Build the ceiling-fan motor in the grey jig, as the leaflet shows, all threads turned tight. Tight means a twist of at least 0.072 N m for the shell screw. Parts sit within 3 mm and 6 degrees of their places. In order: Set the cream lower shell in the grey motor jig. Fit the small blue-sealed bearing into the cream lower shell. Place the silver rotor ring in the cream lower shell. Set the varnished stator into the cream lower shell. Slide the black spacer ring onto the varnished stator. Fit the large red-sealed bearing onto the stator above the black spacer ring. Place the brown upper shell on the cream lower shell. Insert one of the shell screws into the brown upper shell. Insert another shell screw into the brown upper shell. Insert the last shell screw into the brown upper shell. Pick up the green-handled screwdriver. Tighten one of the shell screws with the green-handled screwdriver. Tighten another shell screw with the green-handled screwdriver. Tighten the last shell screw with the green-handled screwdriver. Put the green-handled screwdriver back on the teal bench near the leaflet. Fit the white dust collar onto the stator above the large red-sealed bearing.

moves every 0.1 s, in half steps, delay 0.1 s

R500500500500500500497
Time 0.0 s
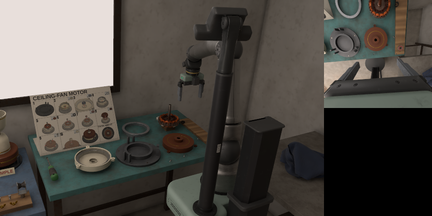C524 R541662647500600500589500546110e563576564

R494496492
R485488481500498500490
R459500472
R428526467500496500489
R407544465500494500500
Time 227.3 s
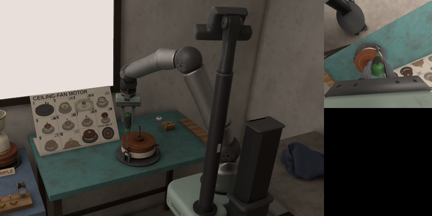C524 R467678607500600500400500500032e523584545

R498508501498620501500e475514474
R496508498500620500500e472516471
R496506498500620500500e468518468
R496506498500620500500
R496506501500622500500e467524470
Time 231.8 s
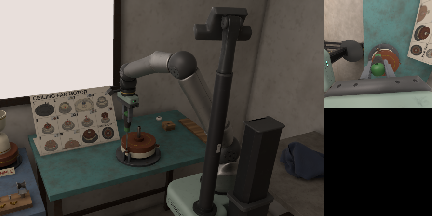C524 R467677606500600500432500573032e520586541

R503500501500384500500e520490522
R503498501500384500500
R500500500500392500500
R500508500500432500500
R502516503498484501500
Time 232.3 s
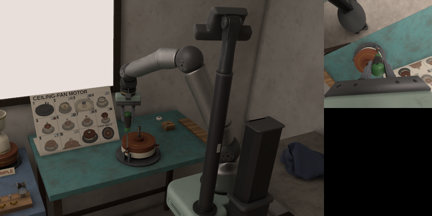C524 R467677606500600500403500474032e526583547

R499512498500546500500e485506489
R498508497500596500500e477510477
R498508497500616500500e475512474
R498506501498620501500e474514477
R497506499498620501500
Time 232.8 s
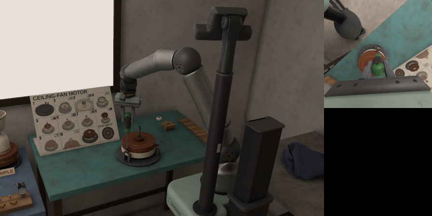C524 R467678606500600501402500521032e522584544

R496506498500620500500e471516472
R496506498500620500500
R496506498500622500500e465524471
R498506501498622501500
R497506502498620501500e463528467
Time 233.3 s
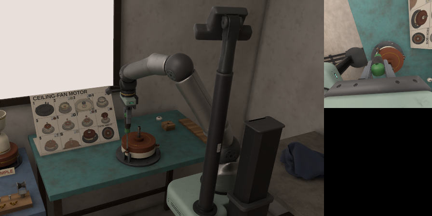C524 R467678607501600500477500597032e515589537

R496506501500620500500
R497506499500620500500e461536464
R500506500501620502500
R500506500501622502500e461540469
R500506500501620502500
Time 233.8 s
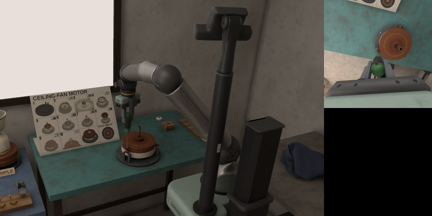C524 R467678607500600500577500563032e505597529

R500506500501620502500e461546471
R498506501500620500500
R496506498502620499500e461552476
R501506497503622501500
R501506497503622501500e468552478
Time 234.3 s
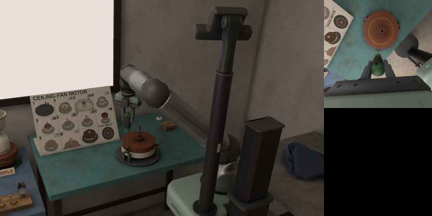C524 R467678607501600499591499458032e495609523

R500506500500620500500
R500506500500612500500e470550489
R499506498502570499500
R499506498502526499500
hold
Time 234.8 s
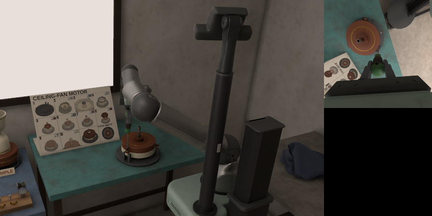C524 R467678607500600499517499401032e488620519

hold
R497498499502494499500
R497490499502478499500
R498490501500440500500
R499494503498404501500e523460508
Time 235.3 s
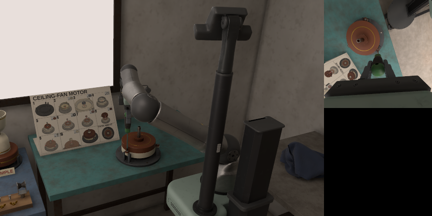C524 R467678607501600500522500403032e489619519

R497498499500388500500
R497500499500384500500e531456510
R499498498500384500500
R500498500500384500500e534454518
R499498498500384500500
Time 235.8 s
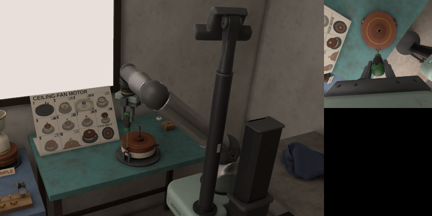C524 R467677607500600500595500468032e496607523

R497500499500384500500e536458524
R499500503498384501500
R499500498500384500500e535464527
R499498498500384500500
R499500496500384500500e535468527
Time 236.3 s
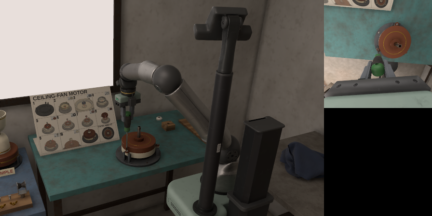C524 R466677607500600500571500570032e506596529

R501500497500384500500
R502500499500384500500e535474529
R502498499500386500500
R502498499500384500500e529480528
R501498497500384500500
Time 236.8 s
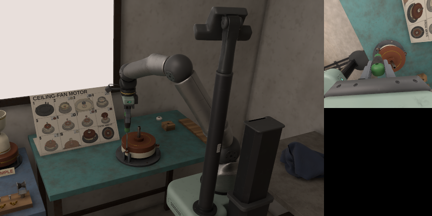C524 R467677607500600500470500595032e516588537

R502500499500384500500e525486526
R501500502500384500500
R502500499500384500500
R502498503498384501500e519490521
R502500503498392501500
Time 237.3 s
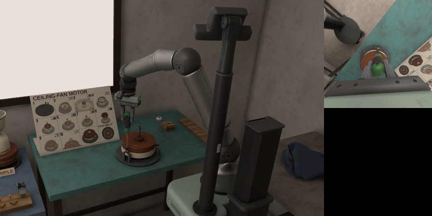C524 R467677606500600500401500516032e524584545

R499508498500434500500
R501514502500476500500
R500512500500496500500
hold
hold
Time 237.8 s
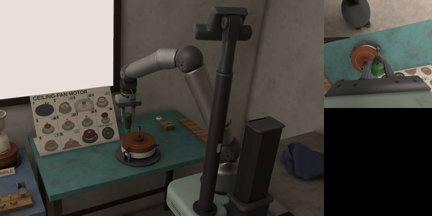C524 R467678607500600500407500464032e525583548

R499506498500550500500
R498506497500600500500e481508479
R498506497500618500500
R496506498500620500500e475514474
R498506501498622501500
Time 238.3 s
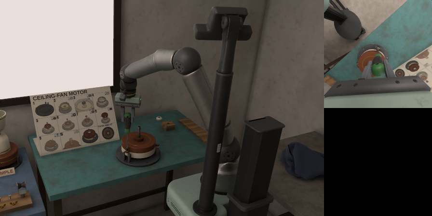C524 R467678607500600501402500521032e522584544

R498506501498622501500e469518470
R496506498500620500500
R497506499500620500500
R496506501500620500500e466524468
R499506498501622502500
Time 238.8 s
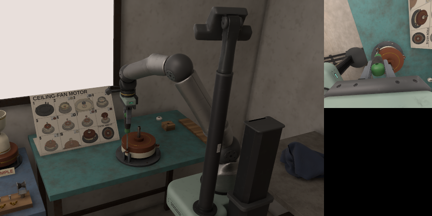C524 R467678607501600500477500597032e515589537

R497506499500620500500e461534464
R501506502499620503500
R496506501500620500500e458540468
R498506501500622500500
R500506500501622502500e459544470
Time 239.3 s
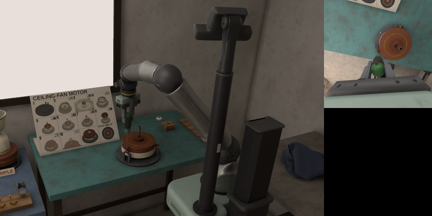C524 R467678607500600500577500564032e505597529

R500506500501618502500
R500500500500480500500
hold
hold
hold
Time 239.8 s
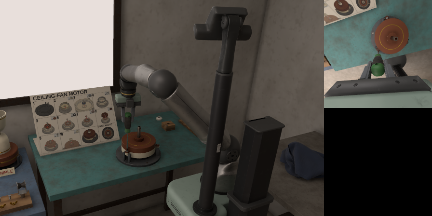C524 R467678608500600499595501532032e502600527

hold
R500504500
R500506500500502500500
R500508500500516500500
R498508501499530498500e483520490
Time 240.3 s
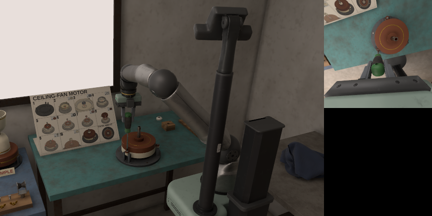C524 R467678608500600499595500532032e502600527

R498508501499524498500
R498508497502510499500
R501508497
hold
R500508500500504500500
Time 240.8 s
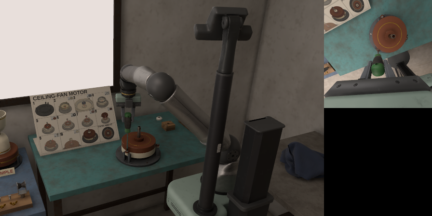C524 R467678607500600500598500518032e500602525

R500508500500514500500
R500508500500526500500
R497508502499522498500
hold
hold
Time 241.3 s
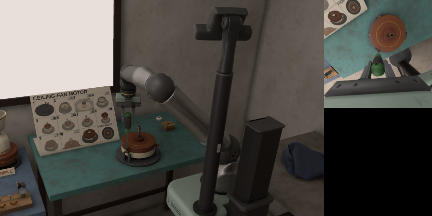C524 R467678608501600499600499508032e499603525

hold
R502504499501496502500
R502500499501488502500
R500496500500486500500
R500492500500488500500
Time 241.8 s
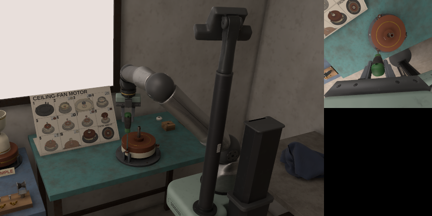C524 R467678607500600500599500511032e500602525

R500490500
R502490499
hold
hold
hold
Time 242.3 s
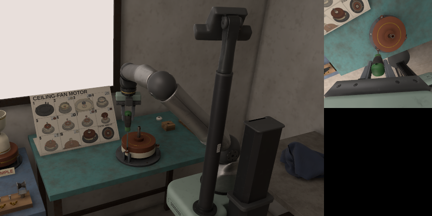C524 R467676607500600500599500516032e501601526

R491490497503490501500
R481484494507476503500e508496490
R464498486513454505500e510496479
R443520481521434505500
R434532475527424503500
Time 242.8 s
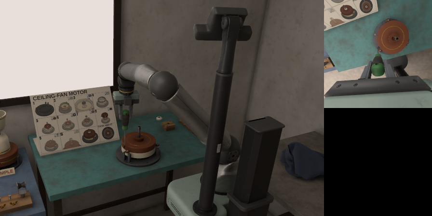C524 R463675606498600505594500535032e503600523

R433534474530420501500
R433532474532420497500e506504467
R430532473534420493500e499510467
R433534474536420489500e497514471
R434532475537422487500e495518472
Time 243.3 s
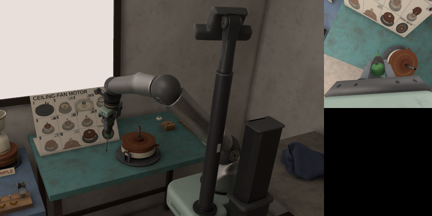C524 R444684599487595527545481587032e505601515

R433532474539426483500
R430532473541428479500
R432530472543428475500
R436532471545430474500
R433532471547434470500
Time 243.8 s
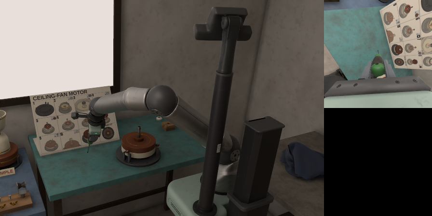C524 R425693592476584549473446580032e501608507

R435530472548436467500
R433532471550440463500e473576453
R434528475550442460500e473586453
R432528472551446457500
R433528474552450456500
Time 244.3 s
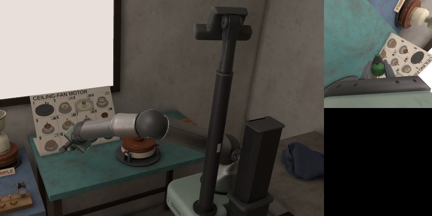C524 R407702584467567567420442518032e494627496

R435530470556452454500
R435530470555456452500
R447534476548466460500
R457536484538474467500
R476536490522484480500
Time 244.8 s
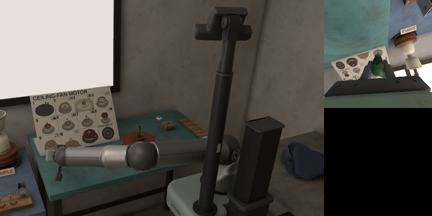C524 R390710577461546580408487462032e488652490

R491536494510494493500
R501530497
R501520497500500500500
R504520495
R505530489
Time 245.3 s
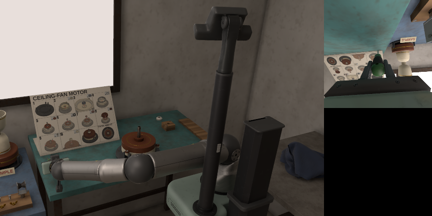C524 R386719575459541581411500455032e487662490

R506538488
R507538493e501522497
R504536495
R502536496
R502530496
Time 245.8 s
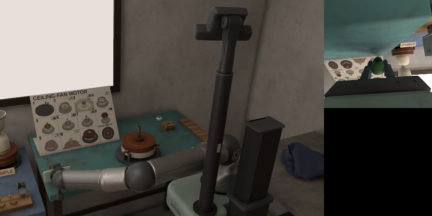C524 R388727572459540582411500455032e487670488

R501526497
R499518498
R500512500
hold
hold
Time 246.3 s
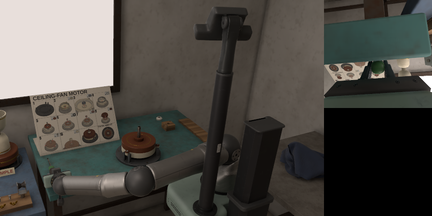C524 R388732572459539582411500455031e488674488

R500500500500500500500
hold
hold
hold
R500500500500500500521
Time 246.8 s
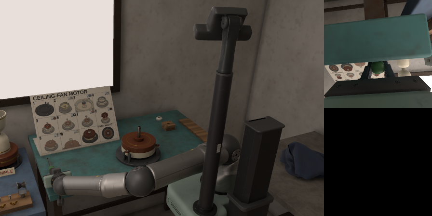C524 R388732572459539582411500455031e488674488

hold
hold
hold
hold
hold
R500478500497500499500
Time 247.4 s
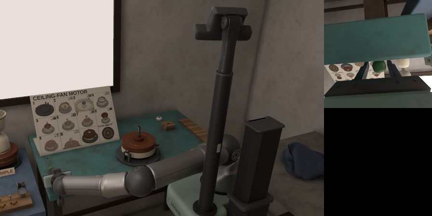C524 R388732572459539582411500455052e488674488

R499454503
R505432507497500502500
R513424515492504503500
R528428534480508506500
R544446557466514511500
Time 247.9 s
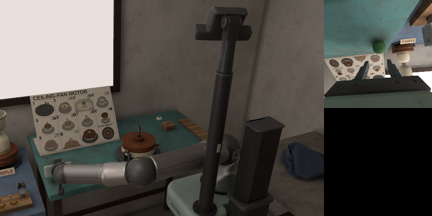C524 R389719573459542581410497456052e488661487

R562468579455522516500
R574488590447528518500
R579496593445532516500e502372618
R579494593446536513500e510386634
R577494590448538512500
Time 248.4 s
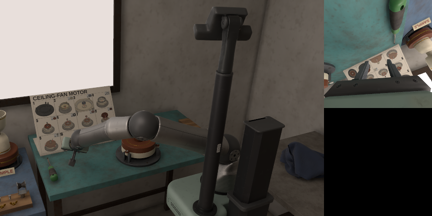C524 R407711594467568566406471483052e488627508

R578494592448540509500
R580494591450542505500
R580494591453544503500
R578494592458546502500e525482609
R578496595462548502500e520496596
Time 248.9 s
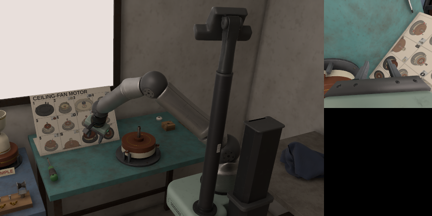C524 R428709619481591538413467536052e496607546

R578498595468550503500e517504588
R579500596473550504500e516512579
R578502595478550503500e514516573
R576504596482550505500e515520570
R576506598487550506500e515522567
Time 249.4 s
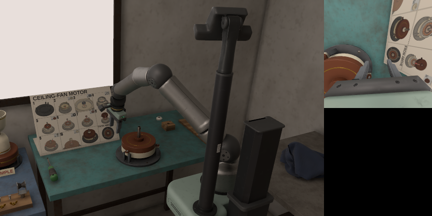C524 R450709645490598517441481579052e500608570

R576508598491550508500e518524565
R576510598495548511500e520524564
R575512601496548512500e523524562
R572514601500550514500
R572516601504550519500
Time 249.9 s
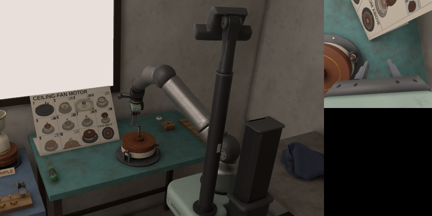C524 R471711672488598513486485598052e506615588

R572516601505548521500
R572518604505548521500
R571518602504548524500e539536560
R572516601503548525500
R572516601501546526500
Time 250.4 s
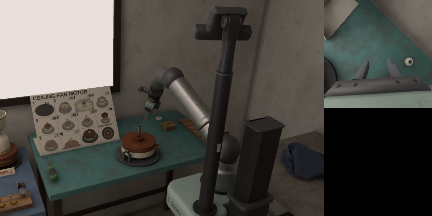C524 R491716700477594524535485593052e516623605

R568516599501544526500
R560514587500540524500
R549512571500532522500
R530516550500520514500
R513518532501512509500
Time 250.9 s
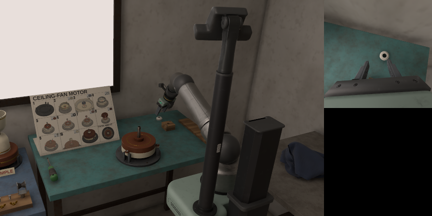C524 R508720725468588534570497572052e530635620

R501512516501506504500
hold
hold
hold
hold
hold
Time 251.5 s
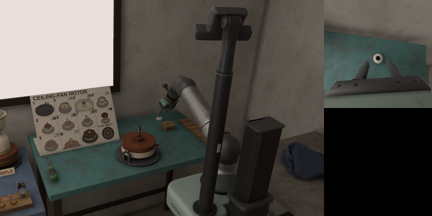C524 R510722729466587536574500568052e533640623

hold
R495514506
R490526510
R487534514
R487534514
R487532514
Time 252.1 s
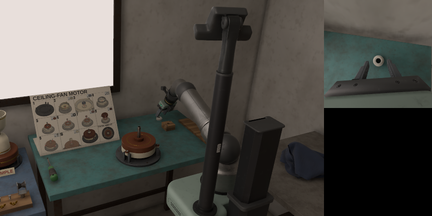C524 R508728732466587536574500568052e533645625

R489526512
R494518509
R496514505
hold
hold
